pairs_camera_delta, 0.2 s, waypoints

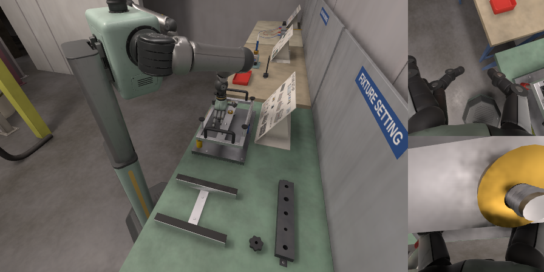R 113 -107 1256, 7 77 64, -34 62 -71, 28, tips 0 -25 128, 23 101 131, 0 21 130, -23 101 130. L -79 -479 1358, 41 32 85, 76 40 -51, 44, tips 0 31 145, 23 -102 129, 0 -30 147, -23 -100 132. Base. Camera 772, -2 -75 -66

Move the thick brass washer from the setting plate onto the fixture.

R: position x=-1 y=+2 z=-1 rotation rx=+0.1 ry=+0.1 rz=-0.2 grip=-15 thumb thumb_x=+0 thumb_y=+2 thumb_z=-1 index index_x=+0 index_y=-2 index_z=+1 middle middle_x=+0 middle_y=-6 middle_z=-2 ring ring_x=+0 ring_y=-2 ring_z=+2 | L: position x=+1 y=+0 z=+0 rotation rx=+0.1 ry=+0.2 rz=+0.4 thumb thumb_x=+0 thumb_y=+0 thumb_z=+0 index index_x=+0 index_y=+0 index_z=+0 middle middle_x=+0 middle_y=+0 middle_z=+0 ring ring_x=+0 ring_y=-4 ring_z=-4 | base forward=+0 left=-1 turn_left=+0.0
